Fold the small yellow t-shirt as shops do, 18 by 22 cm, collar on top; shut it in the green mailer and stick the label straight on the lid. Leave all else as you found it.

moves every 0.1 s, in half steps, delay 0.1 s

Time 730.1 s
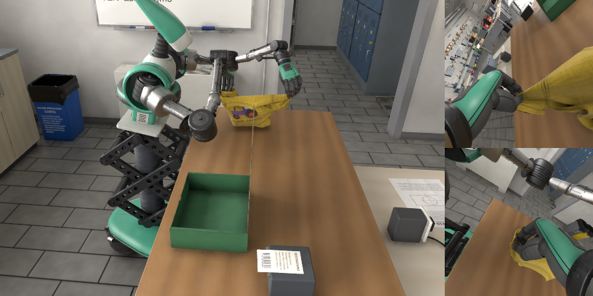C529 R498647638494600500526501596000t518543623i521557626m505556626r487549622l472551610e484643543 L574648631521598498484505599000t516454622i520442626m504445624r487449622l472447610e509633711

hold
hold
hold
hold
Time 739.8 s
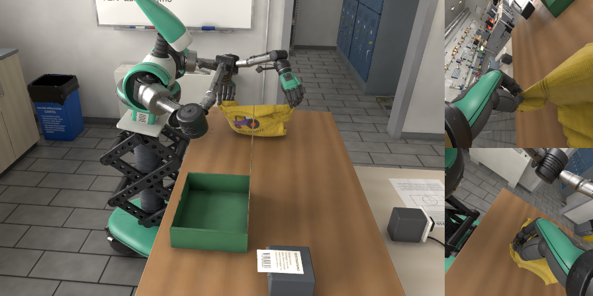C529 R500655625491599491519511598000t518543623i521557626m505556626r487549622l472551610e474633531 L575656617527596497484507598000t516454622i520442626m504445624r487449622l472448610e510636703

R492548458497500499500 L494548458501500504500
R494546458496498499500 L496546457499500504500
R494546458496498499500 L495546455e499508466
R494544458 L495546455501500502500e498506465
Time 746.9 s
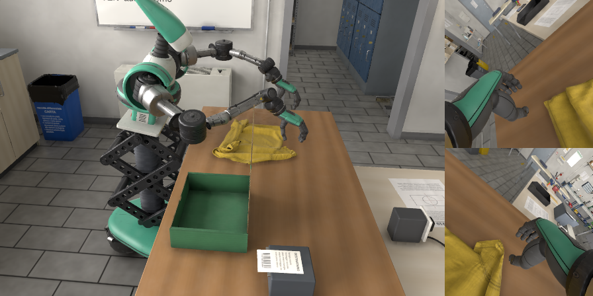C529 R574673581508600500600492495045t515516624i521577625m504577625r487578622l472580610e476639533 L579673655505600498402505518046t515483624i521423626m504422626r487422622l472421610e502624731

R498498501499500498500
hold
hold
R499504504501500502500 L496502495
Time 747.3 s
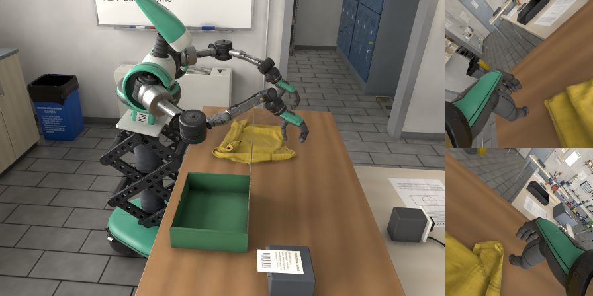C529 R574673580509600499599491494045t515516624i521577625m504577625r487578622l472580610e476640534 L579673655506600499402506518046t515483624i521423626m504422626r487422622l472421610e502624731

R500506506 L494506489501500502500m500501500
R503510508501502502500 L490512482
R504514511499502504500r500499500l500499500 L486518479501500502500t500499500i500501500r500501500
R505520513500502506500 L485524476499500504500
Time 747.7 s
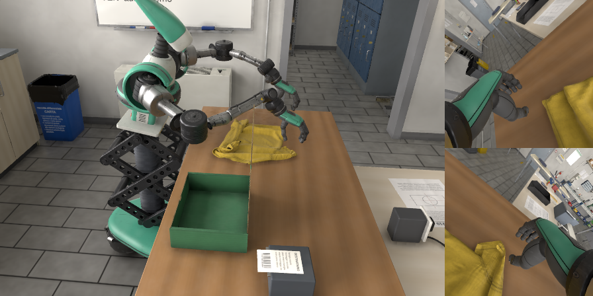C529 R575675582507600500600493494045t515516624i521577625m504577625r487578622l472580610e477640534 L578675654505600499402505518046t515483624i521423626m504423626r487422622l472421610e503625730

R505524515500502506500t500501500i500499500 L484528474499502504500m500501500l500501500
R505528515500502506500 L485530476501502504500
R503528514500502506500 L486532477t500499500i500501500r500501500
R502530512501502504500 L488532483501500504500
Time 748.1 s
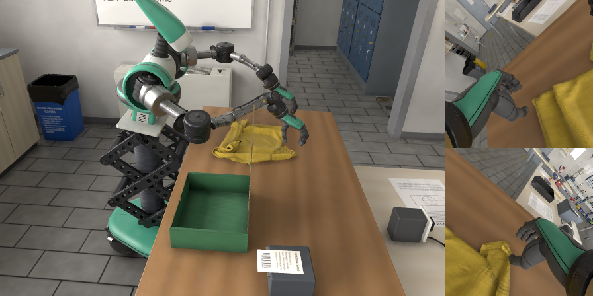C529 R576680585503600500600497493045t515517624i521576625m504577625r487577622l472579610e479642538 L575680649502600500402502519044t515483624i521424626m504424625r487423622l472421609e504627727

R501532508501502504500 L489534487
R501536508 L492536490
R499536504 L493538492500502500500
R499534504 L494534494
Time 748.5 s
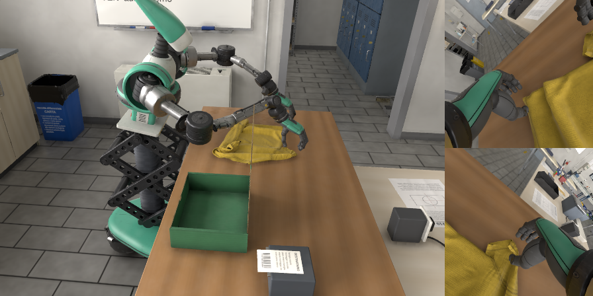C529 R576686587500600500600500491044t515517624i521576625m504577625r487577622l472579610e481644540 L572688646500600500402500519043t515482624i521424626m504424625r487424622l472422609e505630725

R499530504 L494530496e501508496
R499524503 L497524499e501504497
R500516500 L500516500
R500510500 L498510501
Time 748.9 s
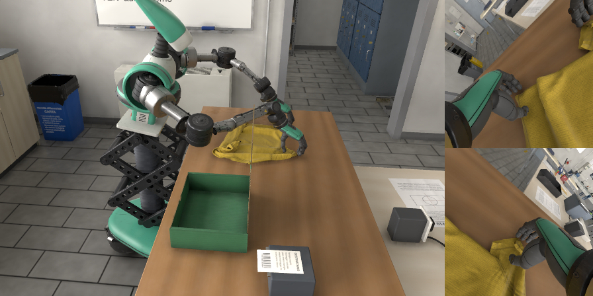C529 R576693587500600500600500491044t515517624i521576625m504577625r487577622l472579610e480647541 L571694645500600500402500520043t515482624i521424626m504424625r487424622l472422609e505632724

hold
hold
hold
R500502500 L500502500
R500504500 L500504500
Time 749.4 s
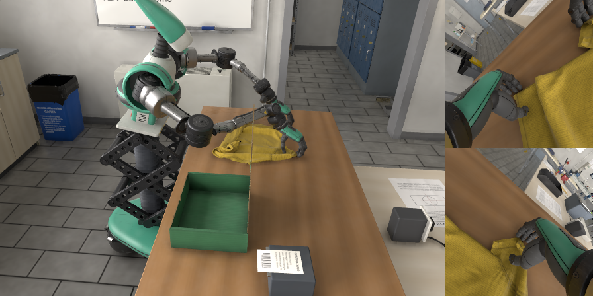C529 R576694587500600500600500491044t515517624i521576625m504577625r487577622l472579610e480647541 L571695645500600500402500520043t515482624i521424626m504424625r487424622l472422609e505633724

hold
hold
L500502500
L500504500
L500504500
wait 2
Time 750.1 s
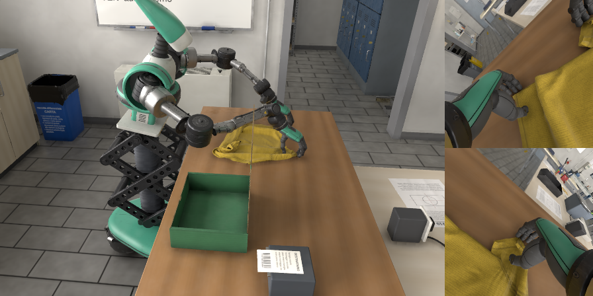C529 R576694587500600500600500491044t515517624i521576625m504577625r487577622l472579610e480647541 L571696645500600500402500520043t515482624i521424626m504424625r487424622l472422609e505633724

R497504499t500504500i500498500m500499500r500495500l500496500 Lt500498500i500502500m500501500r500505500l500504500
Rt501515497i499492499m501496499r500494500l500494500 L498504501t501490499i500506499m500503499r500507500l500507500
R496504499t502530492i499484497m501491498 L496504501t500496500i500505500m500505500r500504500l500503500
Rt504542483i499477494m501487497r500496500l500496500 L496504501t501489498i500506499m500504499r500504500l500505500
R498500501t504533485i500481494m500487497r500495500l501495500 L496502501t502475493i499514497m500508498r500504500l500504500
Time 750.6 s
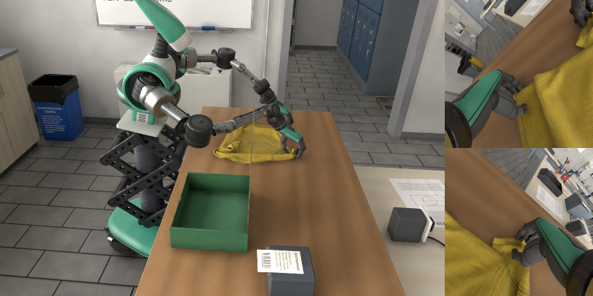C529 R575695587500600500600500491016t516537620i520565624m504571624r487571622l472574610e480648541 L571696645500600500402500520033t515477624i521429625m504428625r487429622l472427610e505633724

R498498501t502517492i500488496m500490498r500493500l501493500 Lt504461484i499522493m500512496r500505500l500505500
R496498499t501508498i500489497r500493500l500492500 L496500501t504465484i499520493m501512497r500504500l500505500
Rt501505499m500496500r500494500l500493500 Lt503478489i500515495m501510498r500506500l500506500
R496500499t500503500i499489497r500495500l500495500 L496498501t503482491l500506500
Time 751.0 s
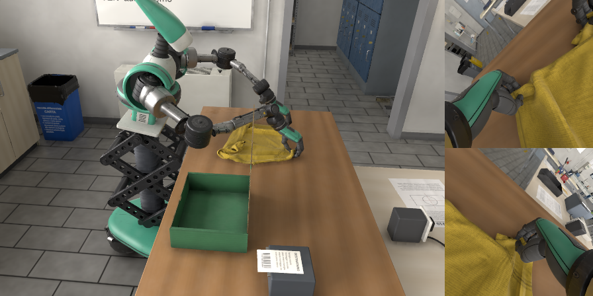C529 R575695587500600500600500491000t517550616i521562624m504561623r487564622l472566610e480648540 L570696645500600500402500520000t517454618i521440623m504439622r487435622l472433610e505633725

R496500501t500503500i499489497r500496500l500496500 L496500501i499517494m500506499r500505500l500505500
R496500501m500497500r500497500 L496500501t502483492i498517494m500506499r500505500l500505500
R496500499t501507497i500487496m500495499r500497500l500498500 L496500501m500506499r500505500l500504500
R496502499t502514494i500483494m500493498l500498500 Lt502483492m500506498l500503500
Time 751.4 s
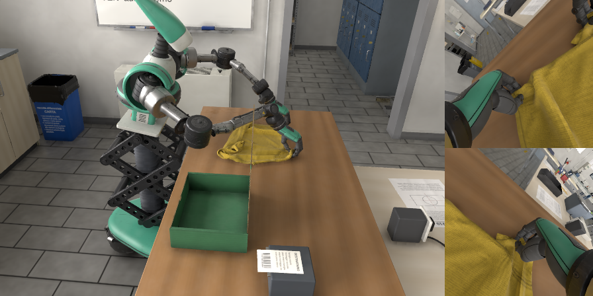C529 R574695588500600500600500491000t517549618i521561625m504560624r487559622l472561610e479648540 L569696645500600500402500520000t517453619i521440624m505441623r487441622l472439610e505633725

Rt502518490i499480492m500492497r500498500 L496500499t503479488i499521492m500508497r500503500l501503500
R496502501t503521488i498478491m500492497r500498500l500498500 Lt503477487i499522491m500509497
R496502501t503522487i498476490m501492497l500498500 L496500501t504475486i499523491m500509497
R496502499r500498500e499492498 Lt504474484i501524490m500510496r500502500l500502500
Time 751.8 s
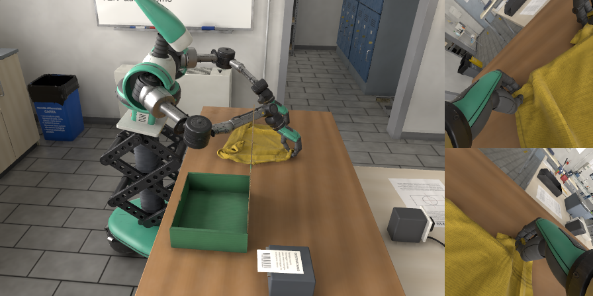C529 R574695588500600500600500491000t516551618i518562625m503557623r487557622l472559610e479648539 L569696645500600500402500520000t515453619i518440625m504442624r487445622l473443610e505633726

Rt504522486i501475489m501491496l500498500 L498500501t505473484i503525490m501510496
Rt501522486i495475489m500492497r500497500l500498500 Lt505472483i503526489m501511496r500502500l500502500
Rt501522486l500498500
Ri495474489 Li500527488m501511495r500502500l500502500
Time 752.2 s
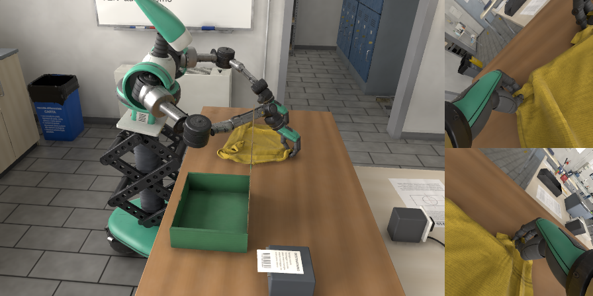C529 R573695588500600500600500491000t518552618i523561625m504554623r487554622l472556610e479647539 L568696645500600500402500520000t517453620i520440626m504444624r487447622l473445610e505633726

Rt503522486l500498500 Lt503472483i499528488
Ri498473489m501493497 Lr500502500
Rt503523485m501492497r500499500 Lt503471482l500501500
Ri497472488 Li498528487m500510495
Rt503524485r500498500l500499500 Lm500511495l500501500
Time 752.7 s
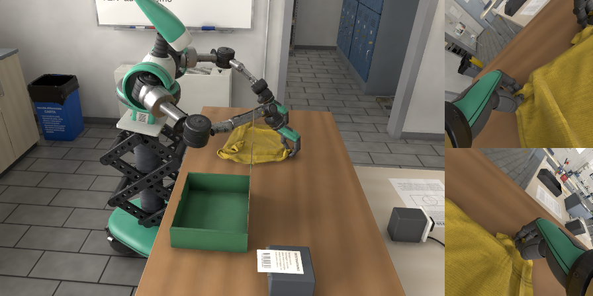C529 R573694588500600500600500491000t518552618i523561626m503553623r487552622l472554610e479647539 L568696645500600500402500520000t518453620i521440626m504445624r487449622l472447610e505633726

Rm502492496
Rt503525484 Lt503470481r500501500
Rm501491496l500499499
Ri496471487 Li498529487l500501500
Rr500499500 L500500500
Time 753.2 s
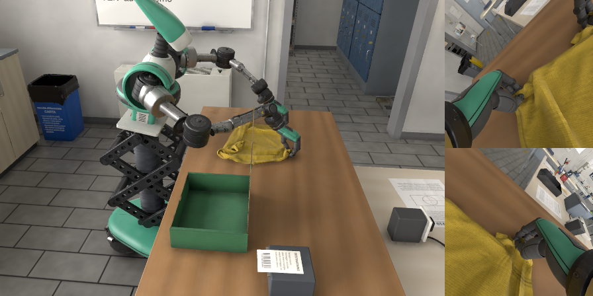C529 R573694587500600500600500491000t518552619i523561627m504553624r487551622l472553609e479647539 L568696645500600500402500520000t518452620i521440626m504446624r487450622l472447610e505633726

R500502500498502501500t503526483 L501498504
R499498498l500499500 L501496510m501511495
R499496496500504500500m502491495 L503492516r500501500
R498492494501504502500i497470487r500499500 L503488522500502500500t503469481
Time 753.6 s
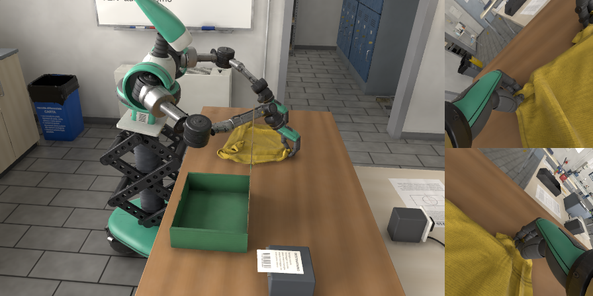C529 R573694587500600500600500490000t518552619i523561627m503552624r487550622l472552609e479647539 L568696647500600500402500520000t518453620i521440627m504446625r487450622l472448610e504633727

R496490495500506500500 L505488526500504500500i498529486
R497490497500506500500 L505490528500504500500i498530486l500501500
R497492497500504500500i498470486 L507492532500504500500t503469480
R499492496500504500500 L506494530500504500500
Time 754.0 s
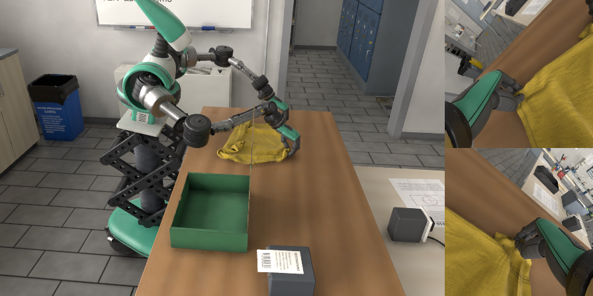C529 R573693586500600500599500486000t518552619i521561627m504553624r487549622l472551609e479646539 L570694652500600500402500522000t519452621i522440627m504446625r487451622l472449610e502632730

R499494496 L505496526r500501500
R497496499500502500500 L503496520500502500500
R497496499500502500500 L504498518500502500500m500511494
R499498498 L502500512
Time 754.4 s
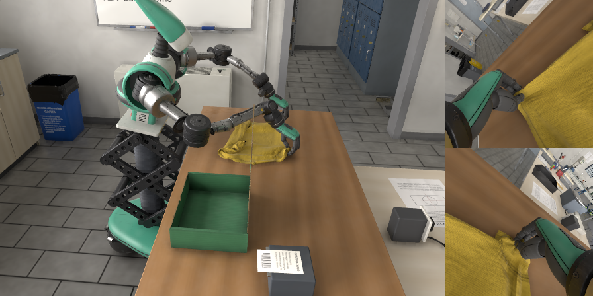C529 R572692586500600500599500485000t518552619i521561627m504553624r487549622l472551609e478646538 L571693657500600500403500524000t519452621i522440627m504446625r487452622l472449610e500632734

Lm501511494
hold
Li497531486l500501500
Lt502469480
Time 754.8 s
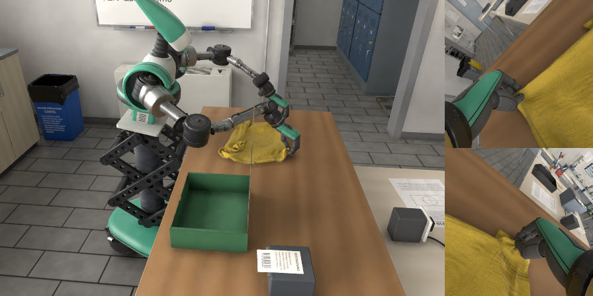C529 R572691586500600500599500484000t518552619i521561627m504553624r487549622l472551609e478646538 L571693658500600500403500525000t519452621i522440627m504448624r487452622l472449610e500632735

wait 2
R498492501 L500496500
R496486501499500498500 L500492500499500498500
R496478499499502496500 L498488501499500496500
R494474500498502494500 L496486501498500494500
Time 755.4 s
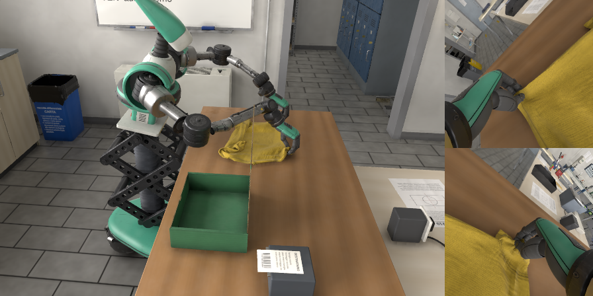C529 R572690586500600500599500484000t518552619i521561627m504553624r487549622l472551609e478645538 L571692658500600500403500525000t520452621i523440627m504448624r487452622l472450610e500632735

R490466501500502494500 L496484501498500494500
R486464503500500494500 L496484501497500492500e495490510
R484466503497500492500 L494484502499500492500
R482470504497502492500 L494486502499500492500
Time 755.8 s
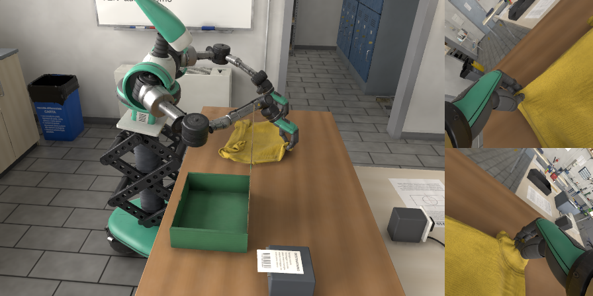C529 R570684586505600500598495483000t518552619i521561627m504553624r487549622l472551609e477644536 L571689658505600498403505524000t520452621i523440627m504448624r487452622l472450610e499631737

R480472505499502492500 L494486502497500492500
R480474505499502492500 L494488502497500492500
R477478506498502494500 L492490503498500494500
R473480507498502494500 L492492503499500492500
